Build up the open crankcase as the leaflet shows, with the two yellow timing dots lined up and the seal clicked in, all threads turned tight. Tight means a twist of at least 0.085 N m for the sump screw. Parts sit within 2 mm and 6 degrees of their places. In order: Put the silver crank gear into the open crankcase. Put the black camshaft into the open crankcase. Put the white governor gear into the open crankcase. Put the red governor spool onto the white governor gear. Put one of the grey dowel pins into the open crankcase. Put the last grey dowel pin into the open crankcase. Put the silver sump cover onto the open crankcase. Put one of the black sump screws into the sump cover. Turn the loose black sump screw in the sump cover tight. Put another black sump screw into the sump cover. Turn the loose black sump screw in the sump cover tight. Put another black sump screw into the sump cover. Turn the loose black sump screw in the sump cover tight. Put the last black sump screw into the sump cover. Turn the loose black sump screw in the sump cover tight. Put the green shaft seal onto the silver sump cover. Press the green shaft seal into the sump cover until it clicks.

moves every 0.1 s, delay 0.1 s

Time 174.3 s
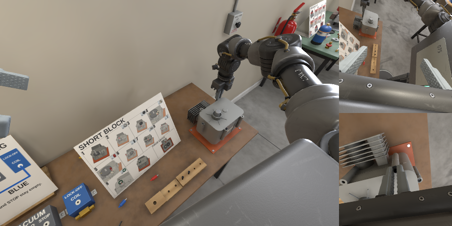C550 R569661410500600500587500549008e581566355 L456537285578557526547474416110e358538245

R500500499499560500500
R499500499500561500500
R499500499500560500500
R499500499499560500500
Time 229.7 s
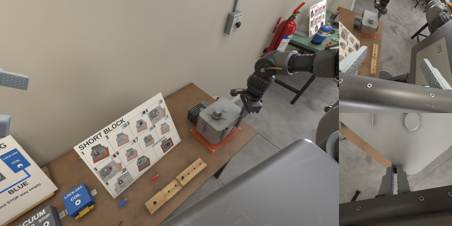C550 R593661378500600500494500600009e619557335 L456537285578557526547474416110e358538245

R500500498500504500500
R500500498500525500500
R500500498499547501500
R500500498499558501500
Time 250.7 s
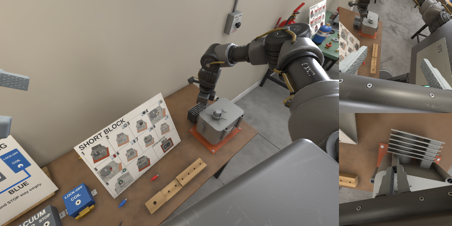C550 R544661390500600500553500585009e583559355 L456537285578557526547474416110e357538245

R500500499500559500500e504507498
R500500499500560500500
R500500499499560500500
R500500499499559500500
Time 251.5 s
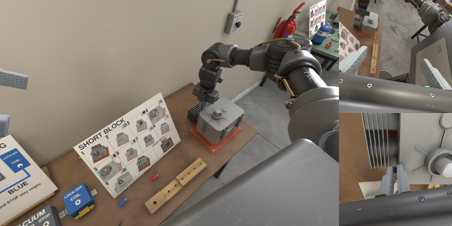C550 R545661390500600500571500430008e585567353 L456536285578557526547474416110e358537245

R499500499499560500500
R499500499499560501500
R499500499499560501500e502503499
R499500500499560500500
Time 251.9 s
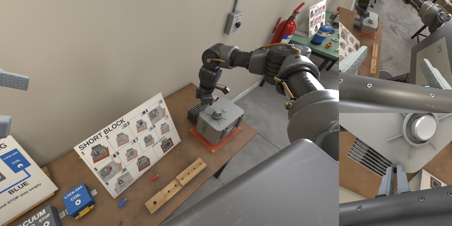C550 R545661390500600500490500401008e586570352 L456537285578557526547474416110e357538245

R499500500499560500500e499502500
R499500500500560500500e502498499
R499500500500560500500
R499500500500560500500e500500500
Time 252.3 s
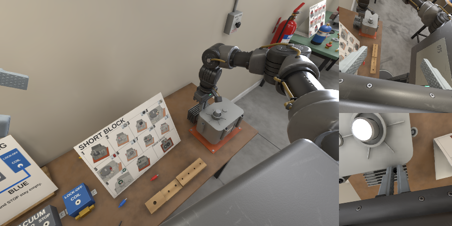C550 R545661390500600500416500446008e586570353 L456537285578557526547474416110e358538245

R499500500500560500500
R500500501500555501510
R500500501500536501509e502502499
hold
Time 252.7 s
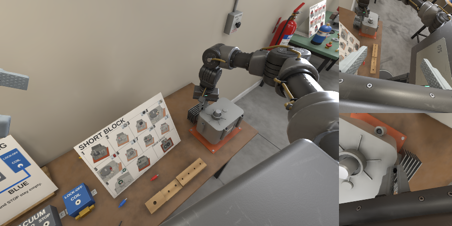C550 R544661390499600500403499526008e586572352 L456537285578557526547474416110e358538245

R500500500500502500500
hold
hold
hold
hold
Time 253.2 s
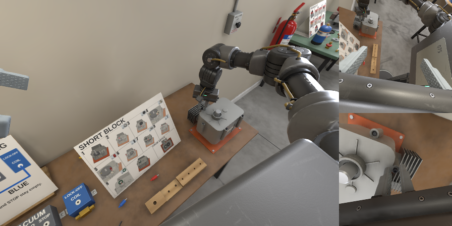C550 R544661390499600500405499531017e586571352 L456537285578557526547474416110e358538245

hold
R500500500500475500500
R500500500500450500500
R500499500500440500500
R500499500501440500500
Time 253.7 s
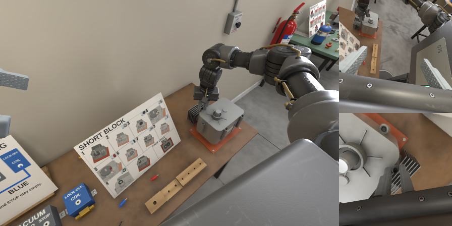C550 R545661390499600500400499494017e586570352 L456537285578557526547474416110e358538245

R500500500501441500500e498490503
R500500500501440500500
R500500500500440500500
R500500500500441500500
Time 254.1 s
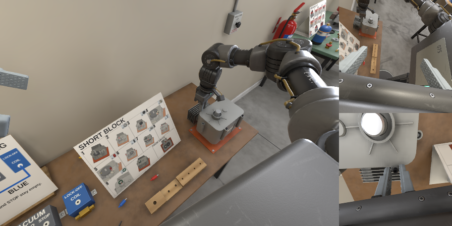C550 R544661390499600500442500418017e585566353 L456536285578557526547474416110e358537245

R500499500501440500500e498489502
R500500499501440500500
R499499499500440500500
R500499500500440500500
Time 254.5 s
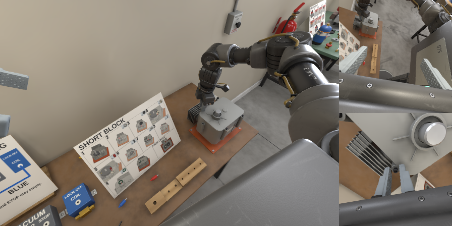C550 R545661390500600500528500404017e584563354 L456537285578557526547474416110e358538245

R500500500501440500500e497490502
R500500500501440500500
R500500500501441500500
R500500500500440500500e494489502
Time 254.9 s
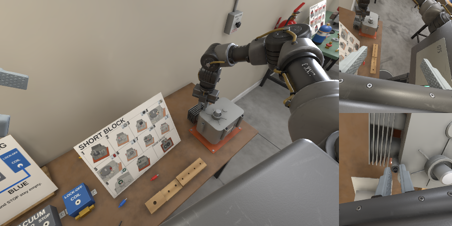C550 R544661390500600500592500462017e583559355 L456536285578557526547474416110e358537245

R500499500500440500500
R500499500500441501500e498494501
R500500500501441501500e503500499
R500500500501441500500
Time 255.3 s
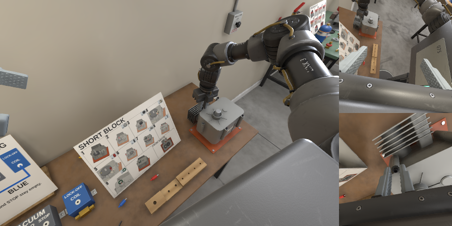C550 R545661390500600500587500549017e581555356 L456536285578556526547474416110e358537245

R501500499501440500500e501501501
R500500500500440500500
R500500500500441500500e499501501
R499499500501444500483
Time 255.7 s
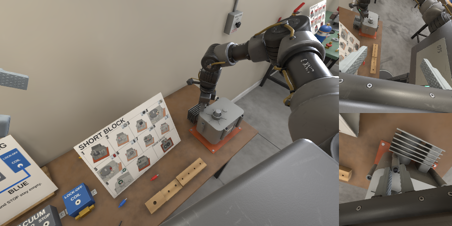C550 R545661390500600500516500599017e581555356 L456537285578557526547474416110e358538245

R501500499500464500500
hold
hold
R500500500500504500500
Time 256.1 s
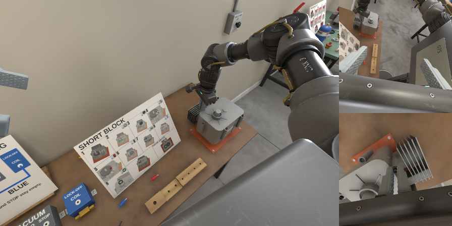C550 R544661390499600500463500593009e580554356 L456537285578557526547474416110e358537245

R500500500500525500500
R500500500500548500500
R500500500500558500500
R500500500500560500500
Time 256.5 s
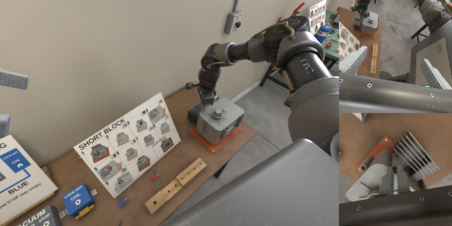C550 R545661390499600500499500600009e582556356 L456537285578556526547474416110e358538245

R500500500499559500500
R500500500499560500500
R500500500500561500500
R500500500500560500500
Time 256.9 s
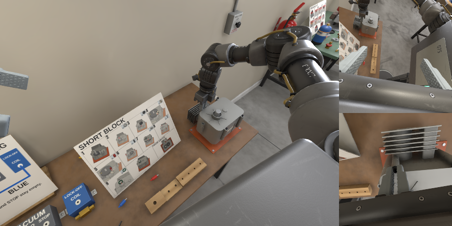C550 R545661390500600500578500563009e584561355 L456537285578557526547474416110e358537245

R500500499500559500500e503506498
R500500499500559500500
R500500499499560500500
R500500499499560500500
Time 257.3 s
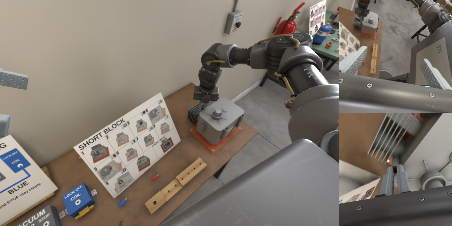C550 R545661390500600501598500479009e585564354 L456536285578557526547474416110e358537245

R500500499499560500500
R499500499499561500500
R499500500499560500500
R499500500500560500500e501505498
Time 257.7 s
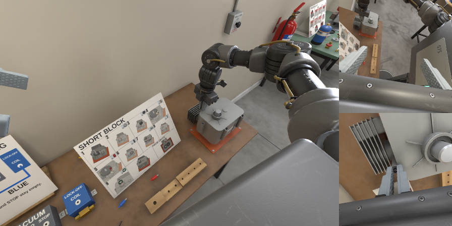C550 R545661390500600500544500410009e586569353 L456536285578557526547474416110e358537245

R499500500500560500500
R499500500500559500500e500499500
R500500500499560500500
R500500500499560501500e501499500
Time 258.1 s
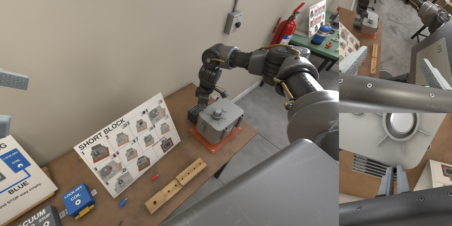C550 R544661390500600500457500410009e586571353 L456537285578557526547474416110e357538245

R500500500500559500500
R500500500500559500500e501499500
R500500500500560500500
R500500500500557500510
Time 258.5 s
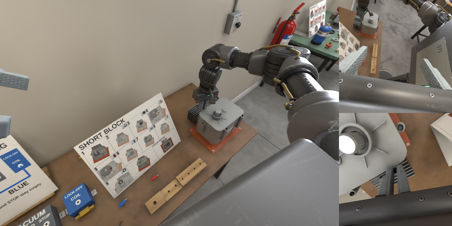C550 R545661390500600500403500477009e586571352 L456537285578557526547474416110e358538245

R500500500500535500509
R500500500500513501500
hold
R500500500500496500500
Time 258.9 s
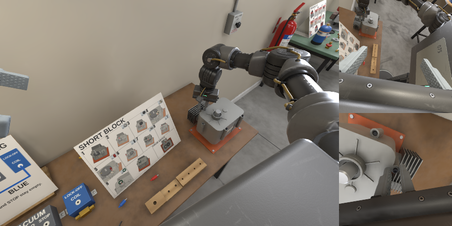C550 R544661390499600500405499530018e587573352 L456537285578557526547474416110e358538245

R500500500500475500500e499492502
R500500500500452500500
R500499500500441500500
R499500499501440500500
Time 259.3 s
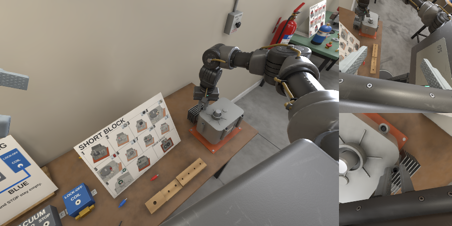C550 R545661390499600500400499495018e586570352 L456537285578557526547474416110e358538245

R500500499501440500500
R500499500500440500500
R500499500500440500500e495489504
R500500500501440500500
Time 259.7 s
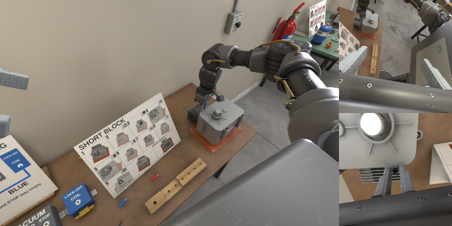C550 R544661390499600499442499419018e585568353 L456537285578557526547474416110e358538245

R500500500501440500500
R500500500501440500500
R500499500501440500500e495489504
R500500499500440500500
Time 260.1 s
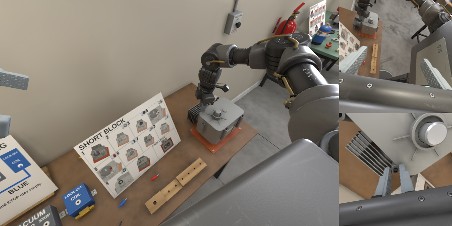C550 R545661390500600500528500404018e584564354 L456537285578556526547474416110e358538245

R499500500500440500500
R500500500501441500500
R501499500501441500500
R500499500501439500500e496489502
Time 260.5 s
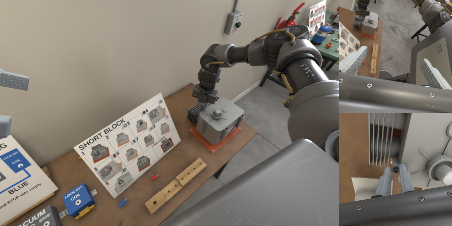C550 R544662390500600500592500461018e583560355 L456537285578556526547474416110e358538245

R500500499500439500500
R500500499500440500500
R500500500500441500500e500499499
R500500500500441501500
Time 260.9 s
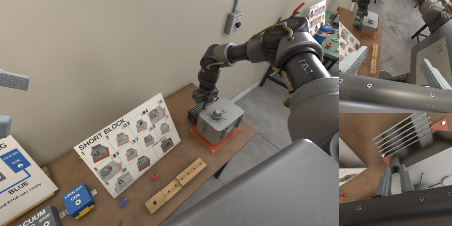C550 R544662390500600500587500549018e580555356 L456537285578557526547474416110e357538245

R501500500500441501500e502500499
R500499500501440500500e501501500
R501500500501440500500e500501501
R500500500500445500483
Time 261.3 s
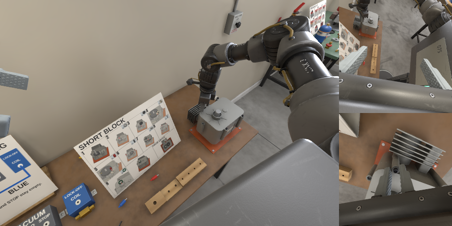C550 R544661390500600500516500599018e581555356 L456537285578557526547474416110e358538245

R499500500500465500500
hold
hold
hold
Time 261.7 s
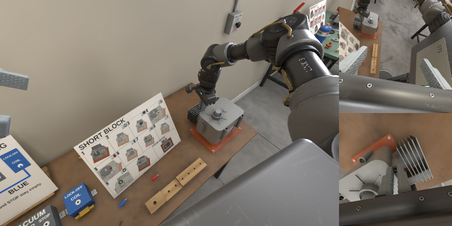C550 R545661390500600500464500593009e580554356 L456537285578556526547474416110e358538245

hold
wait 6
R499500500500524500500
R499500500500549500500
R500500500500559500500
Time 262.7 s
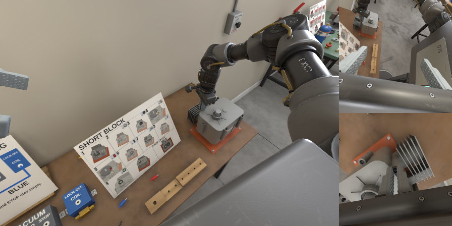C550 R544661390500600500477500597009e580555356 L456537285578557526547474416110e358538245

R500500500500561500500
R500500500500561500500
R499500500500560500500
R499500500500560501500
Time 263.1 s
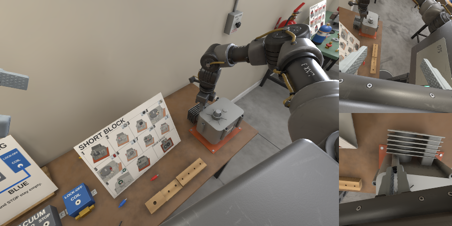C550 R544661390500600500562500579009e583560355 L456537285578557526547474416110e358538245

R499500500500560501500
R499500500499560500500
R499500500499560500500e500507499
R499500500500559500500
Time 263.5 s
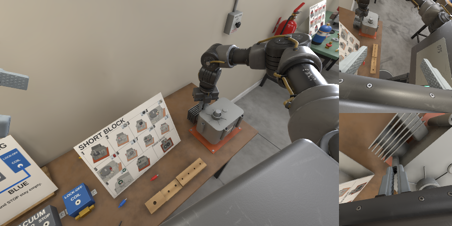C550 R544661390500600500600500500009e584565354 L456537285578557526547474416110e357538245

R499500500500559500500
R499500500500560500500
R499500500500560500500
R499500500500560501500
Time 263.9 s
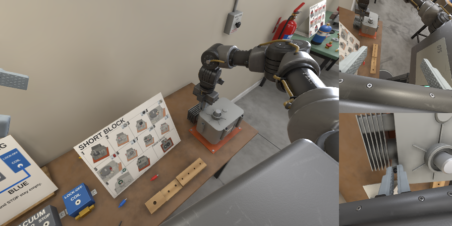C550 R544661390500600500563500422009e585568353 L456537285578557526547474416110e357538245

R499500500500560501500e501507499
R498500500499559500500e498502500
R498500500499560500500e499499500
R498500500500559500500e500499500
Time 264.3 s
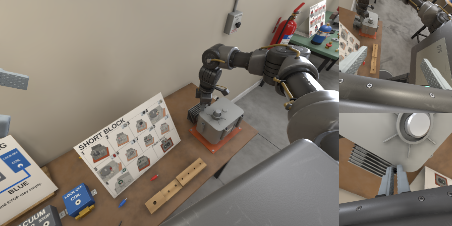C550 R544662390500600500478500402009e585571353 L456537285578557526547474416110e357538246

R499500501500559500500e500499500
R499500501500560501500
R499500501500560501500e501500500
R499500501500559501500
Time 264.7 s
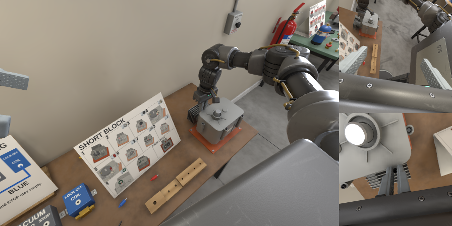C550 R545662390500600500410500457009e586572353 L456537285578556526547474416110e358538246

R499500501500556500510
R499500501500536500508
hold
hold
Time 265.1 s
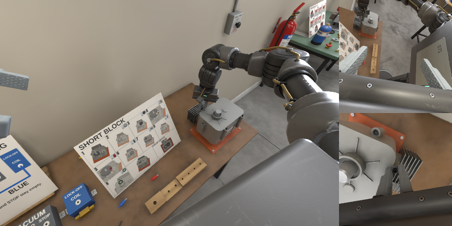C550 R544662390500600500404500529019e586573352 L456537285578557526547474416110e357538245

R500500499500496500500
R500500499500475500500
R500500500500452500500e498491503
R500500500500442500500
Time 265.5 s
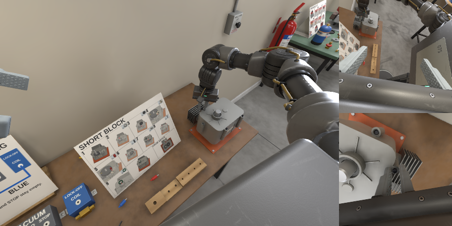C550 R544662390500600500401500516017e586573352 L456537285578557526547474416110e358538245

R500499500500441500500
R500499500500440501500
R500500500501440501500e500490502
R500500500501440500500
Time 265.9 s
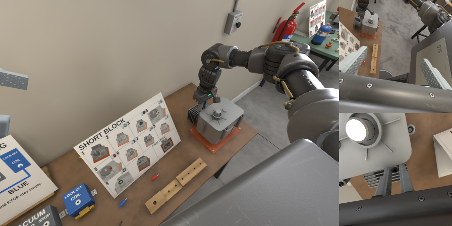C550 R544661390499600499425499434017e585569353 L456537285578556526547474416110e358538245

R500499500501440500500
R500500499500440500500
R500500500501440500500e496488503
R500500500501441500500
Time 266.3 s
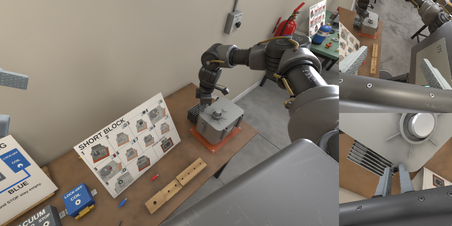C550 R544662390500600499506499400017e584565354 L456537285578557526547474416110e358538245

R500499500501440500500
R500500499500440500500
R500500500501441500500
R500500500501440500500
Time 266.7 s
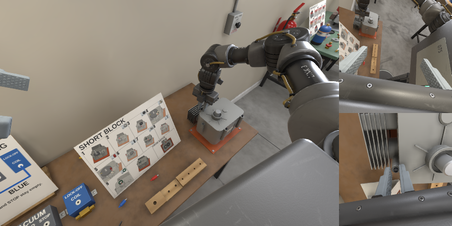C550 R544662390500600500582500442017e583561355 L456537285578556526547474416110e358538245

R500499500500440500500e494487502
R500500500500440500500
R500500500501440500500e497494502
R500499500501441500500e501499500
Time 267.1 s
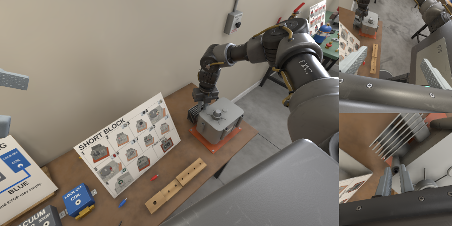C550 R544662390500600500596500528017e580556356 L456537285578557526547474416110e358538245

R501499500500440500500e501500499
R500500500500440500500e500502500
R500501500500441501500
R500500500500440501500e500500501
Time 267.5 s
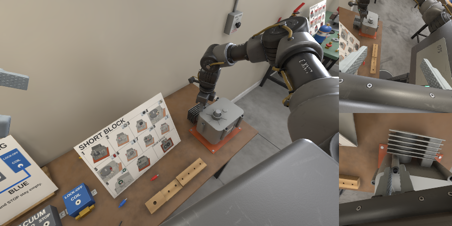C550 R544662391500600500538500592017e580556356 L456537285578557526547474416110e357538245

R500499500501444500483
R500500499501464500500
hold
R500500500500498500500
